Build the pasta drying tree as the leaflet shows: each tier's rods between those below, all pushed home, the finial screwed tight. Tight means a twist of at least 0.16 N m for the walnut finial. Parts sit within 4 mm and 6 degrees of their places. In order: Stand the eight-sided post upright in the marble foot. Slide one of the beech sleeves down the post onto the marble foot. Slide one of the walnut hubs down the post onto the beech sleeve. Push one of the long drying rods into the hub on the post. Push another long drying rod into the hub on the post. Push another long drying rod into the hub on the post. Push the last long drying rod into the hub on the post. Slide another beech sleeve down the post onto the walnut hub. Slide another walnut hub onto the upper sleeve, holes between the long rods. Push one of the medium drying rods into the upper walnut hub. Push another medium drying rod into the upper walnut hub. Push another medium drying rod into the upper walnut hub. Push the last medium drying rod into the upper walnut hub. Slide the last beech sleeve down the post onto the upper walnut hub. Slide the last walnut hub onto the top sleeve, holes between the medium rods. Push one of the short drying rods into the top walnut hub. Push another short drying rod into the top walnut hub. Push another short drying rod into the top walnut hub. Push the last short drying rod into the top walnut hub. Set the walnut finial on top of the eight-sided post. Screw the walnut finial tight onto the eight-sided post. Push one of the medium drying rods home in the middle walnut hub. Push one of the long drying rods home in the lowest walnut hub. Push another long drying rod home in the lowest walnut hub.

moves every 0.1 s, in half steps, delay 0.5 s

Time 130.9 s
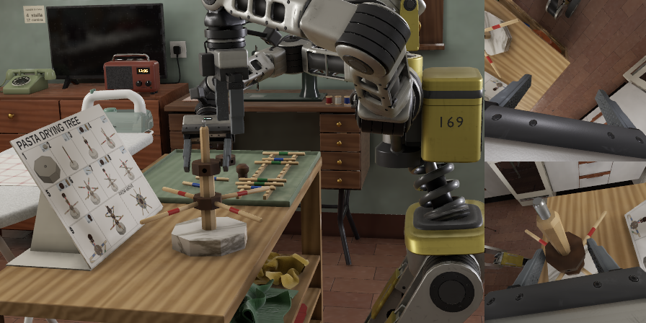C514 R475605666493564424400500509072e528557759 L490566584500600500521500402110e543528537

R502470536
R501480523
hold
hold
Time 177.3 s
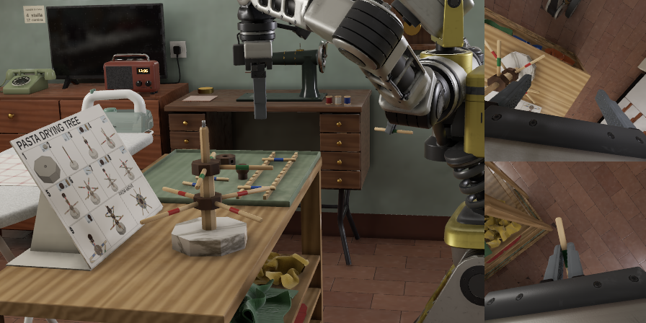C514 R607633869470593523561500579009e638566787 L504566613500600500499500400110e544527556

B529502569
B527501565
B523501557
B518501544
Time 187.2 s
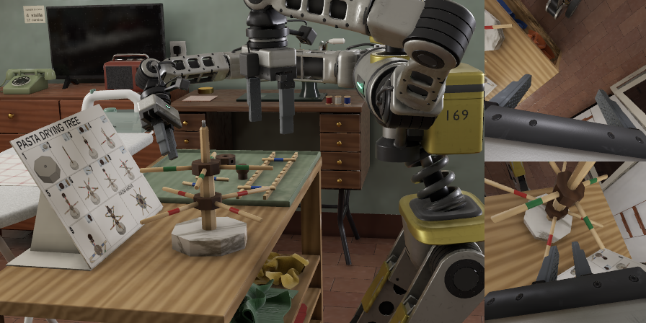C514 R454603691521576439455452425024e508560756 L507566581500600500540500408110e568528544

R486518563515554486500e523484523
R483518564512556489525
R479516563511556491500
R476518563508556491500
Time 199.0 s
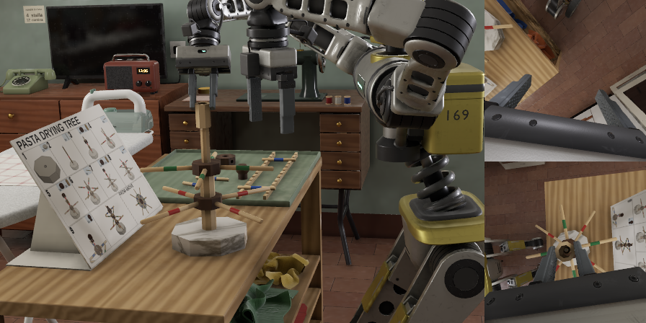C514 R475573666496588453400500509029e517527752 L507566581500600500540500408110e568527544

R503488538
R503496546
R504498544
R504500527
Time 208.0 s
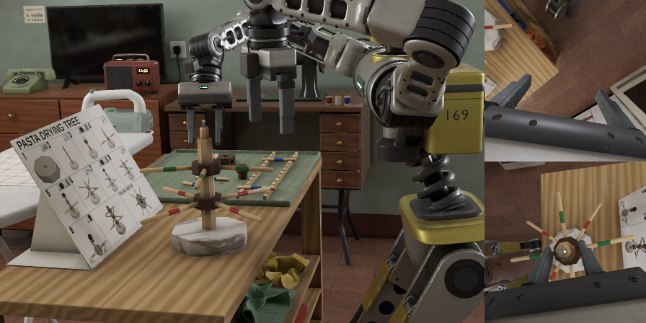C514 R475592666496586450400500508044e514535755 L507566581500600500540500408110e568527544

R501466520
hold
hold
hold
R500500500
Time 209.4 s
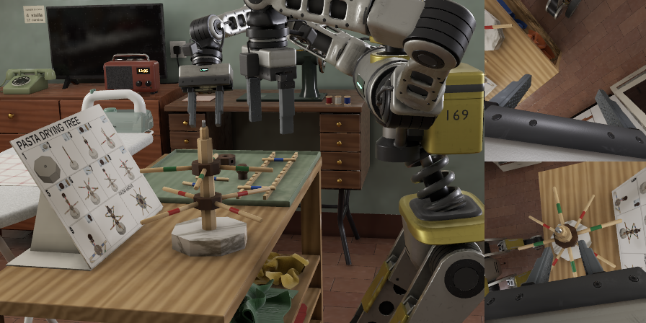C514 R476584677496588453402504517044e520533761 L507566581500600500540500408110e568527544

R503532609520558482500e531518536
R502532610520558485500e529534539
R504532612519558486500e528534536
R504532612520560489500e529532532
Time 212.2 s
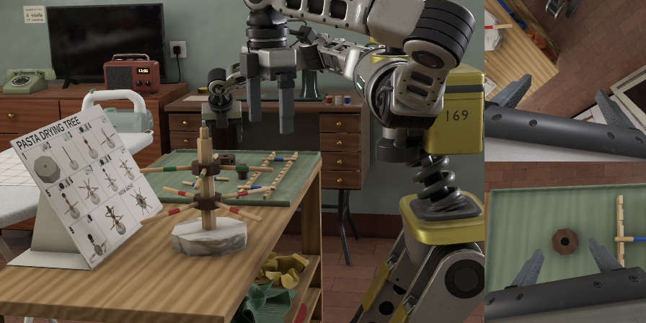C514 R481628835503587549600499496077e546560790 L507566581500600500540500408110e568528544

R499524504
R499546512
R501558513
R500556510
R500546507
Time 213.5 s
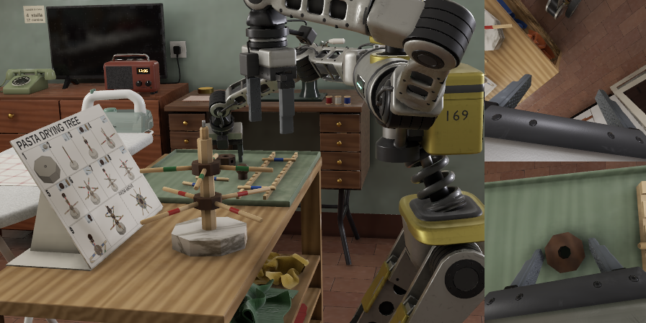C514 R481643839503587550600500495077e541566787 L507566581500600500540500408110e568528544

R500500500500500500490
R500500500500500500490
R500500500500500500490
hold
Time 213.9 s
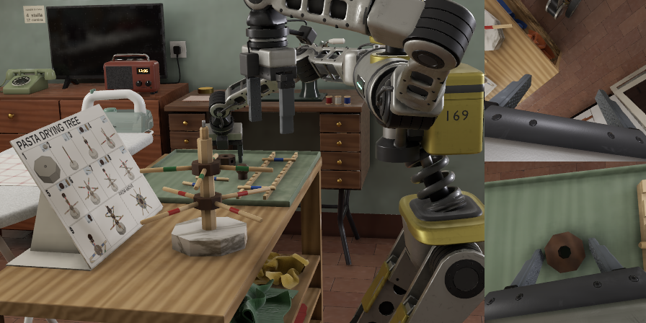C514 R481644839503587550600500494064e540566787 L507566581500600500540500408110e568528544

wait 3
R499472497
R501444491498498499500
R502434465497490498500
R502442436495484497500
R503450407492478497500
R505456387491472496500
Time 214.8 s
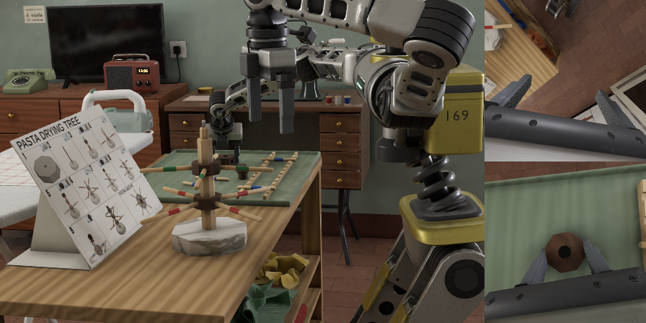C514 R481644839503587550600500494057e540566787 L507566581500600500540500408110e568528544

R504460377491468496500
R504462374491468496500e525490505
R504462374492470497500e515488503
R505460375492470497500e503488499
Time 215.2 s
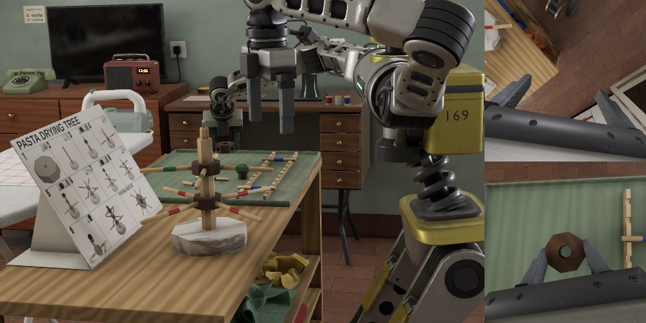C514 R481631832501588548600499501057e548561790 L507566581500600500540500408110e568528544

R505460375492468497500
R504460374494466498500
R504460374494468498500
R504460374496468499500
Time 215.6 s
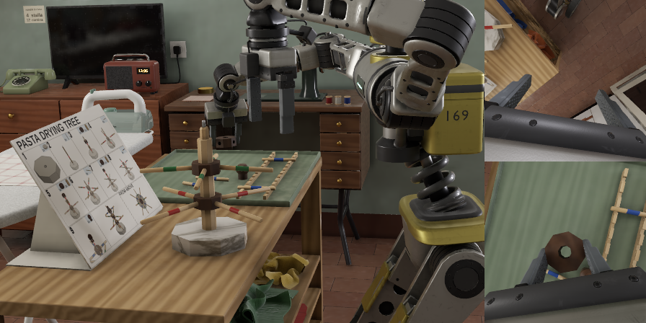C514 R482622807492590542597498523057e556559793 L507566581500600500540500408110e568527544

R505460372496468499500e460470485
R505460372496468499500e451460476
R504460374496466502500e447460471
R504460374498466503500e443460466
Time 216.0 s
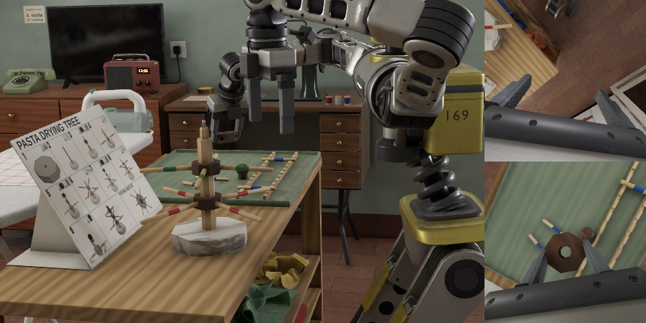C514 R483613780484592536589498545057e556557793 L507566581500600500540500408110e568527544

R505460372498468503500e437454454
R505460372499468502500e434450445
R504460374501466503500e436450437
R504458374499468504500e439452429
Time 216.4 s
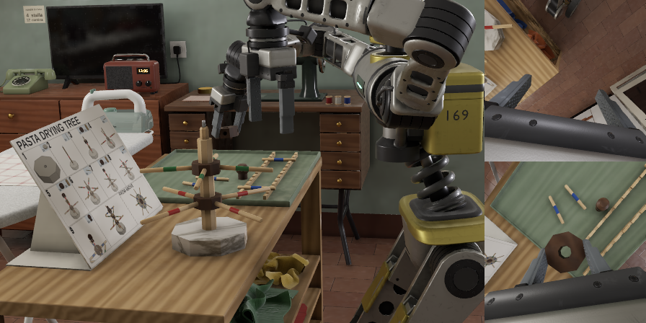C514 R484604754476593529576500564057e548551789 L507566581500600500540500408110e568527544

R504458374501468506500e443454424
R504458374501468506500e448454416
R505458375503468507500
R504458377502468508500
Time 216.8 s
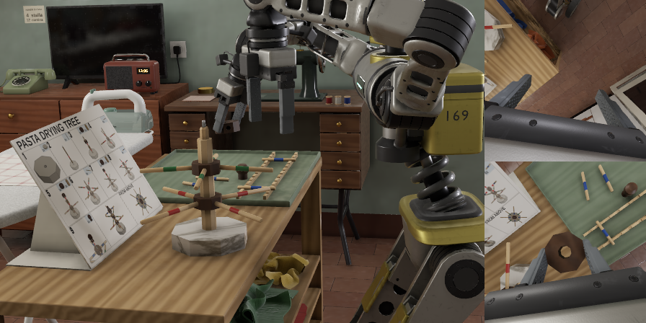C514 R485596727468592521559502581057e535541780 L507566581500600500540500408110e568527544

R502458380503470509500
R504462389504472508500
R504470409503476507500
R502478436501484506500
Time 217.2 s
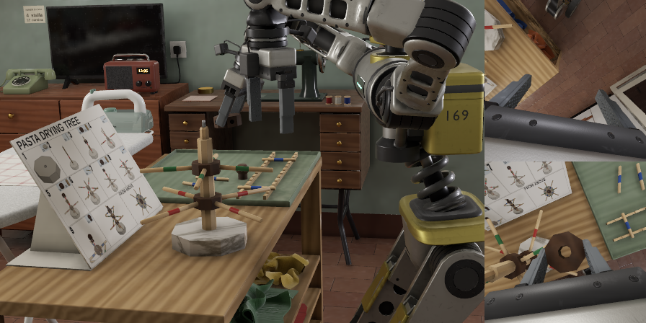C514 R486587700460591514538502593057e522531763 L507566581500600500540500408110e568527544

R500488468501492503500
hold
hold
hold
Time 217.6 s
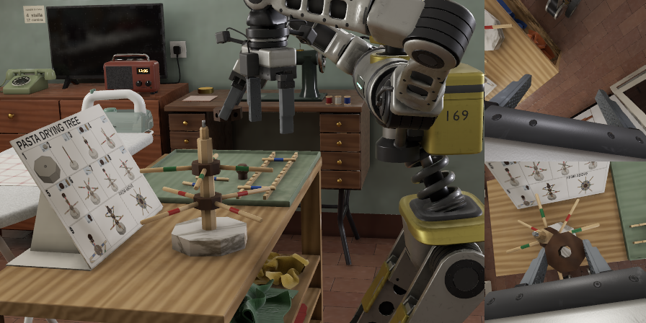C514 R487578675453588507516500599057e515523743 L507566581500600500540500408110e568527544

hold
R473500504
R449502507e497508505
R439504507
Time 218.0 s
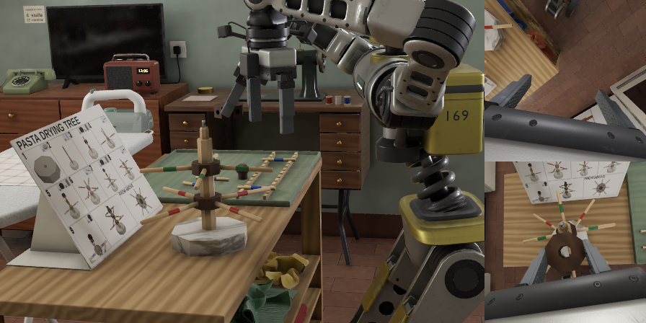C514 R487575666450587504509500600057e514522736 L507566581500600500540500408110e568527544

R445508506
R463520504
R484530501
R497530501
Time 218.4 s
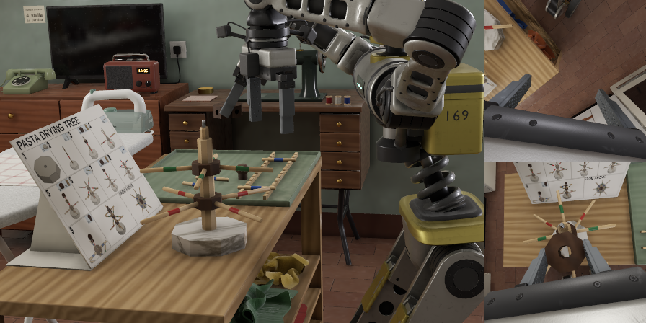C514 R483575666450587504509500600057e514523736 L507566581500600500540500408110e568528544

R502524501
R500514500
hold
hold
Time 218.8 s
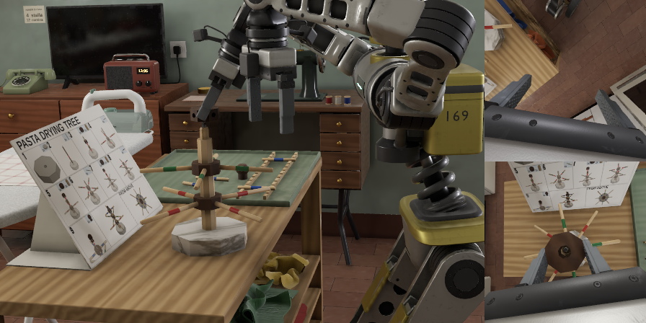C514 R474577668451587504509500600057e512525736 L507566581500600500540500408110e568528544

hold
R500510500
R501522498
R501524498
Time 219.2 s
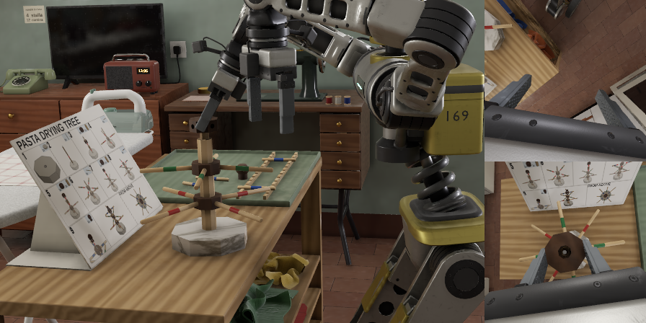C514 R474582668450587504509500600057e511527736 L507566581500600500540500408110e568528544

R500516500
R500508500
hold
hold
R500500500500500500515
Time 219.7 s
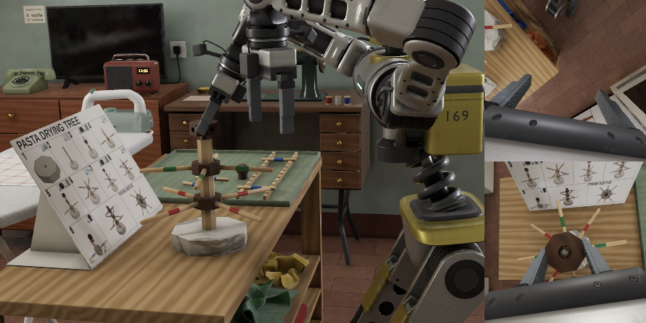C514 R474585667450587504509500600057e510529736 L507566581500600500540500408110e568528544

hold
hold
hold
R504492501
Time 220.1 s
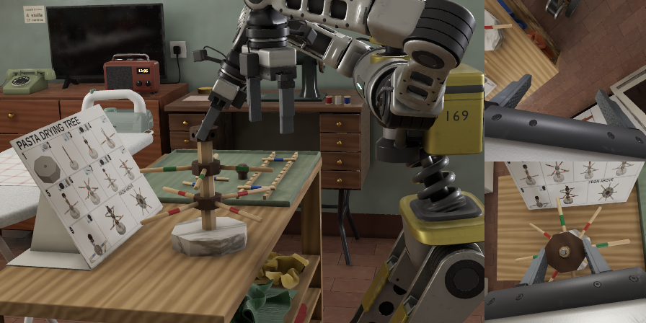C514 R474587667450587504509500600057e510529736 L507566581500600500540500408110e568528544

R514476500
R523462499
R524456497
R521466497
R510484500
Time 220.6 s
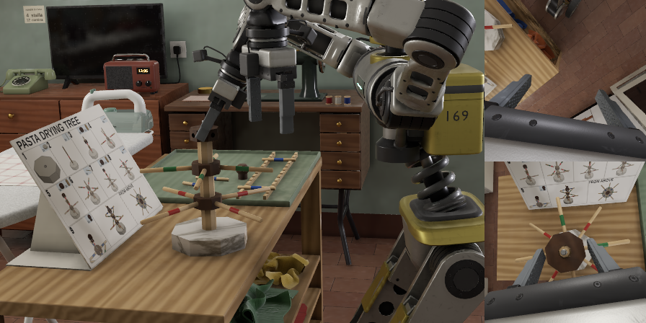C514 R474587667450587504509500600072e510529736 L507566581500600500540500408110e568528544

R502496501
hold
hold
R517512521499500497500
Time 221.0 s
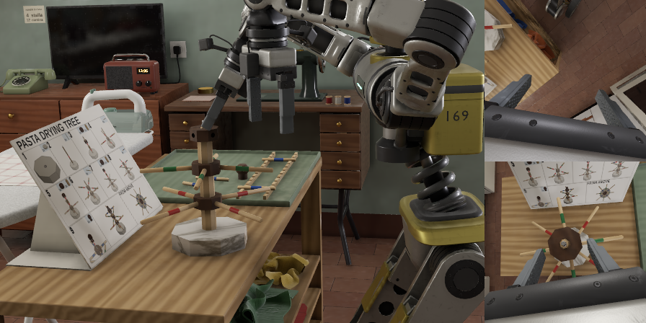C514 R478579667450587504509500600072e512525736 L507566581500600500540500408110e568528544

R536526544498502492500
R553538571496504488500e517512570
R564546587497504483500e527518589
R569550598497504483500
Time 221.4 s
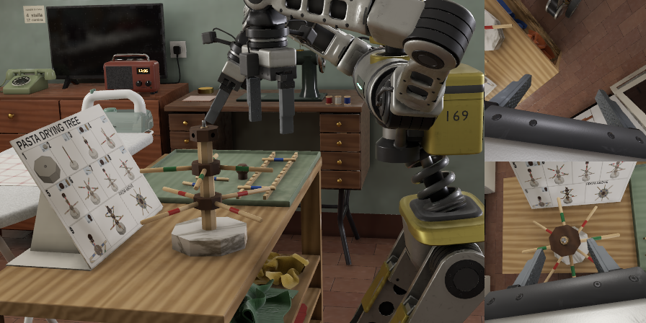C514 R479578667450587504509500600072e512525736 L507566581500600500540500408110e568528544

R565550603498504482500
R557550607498506482500
R548550613496506481460
R536550617496504481460
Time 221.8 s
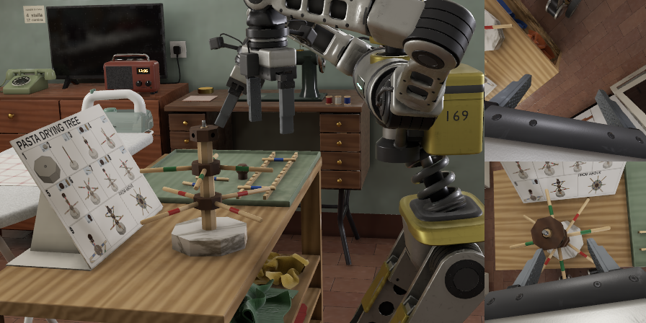C514 R486583676455589504510501600072e514526745 L507566581500600500540500408110e568528544

R525550619498504482461e604570593
R512556617501506481500e603564573
R501562612499506480500e595560553
R490568610498504482500
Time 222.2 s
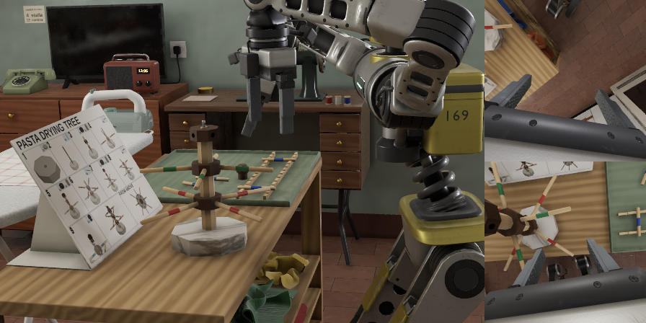C514 R501595700468595503514502599072e528538774 L507566581500600500540500408110e568528544

R484572608500504483500
R480574603500506483500
R479570595501506484500
R482556575501504488500
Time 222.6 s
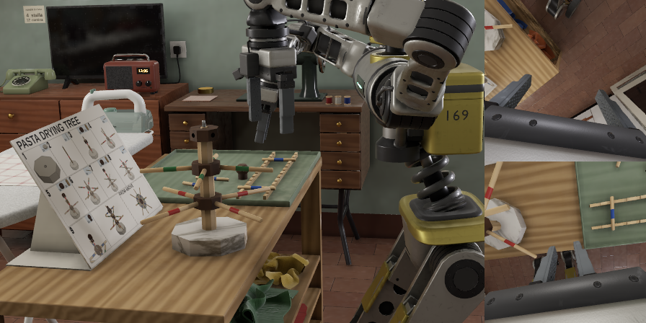C514 R505606725481598501518502598029e550553790 L507566581500600500540500408110e568528544

R487540554500502493500
R492520529501502496500
hold
hold
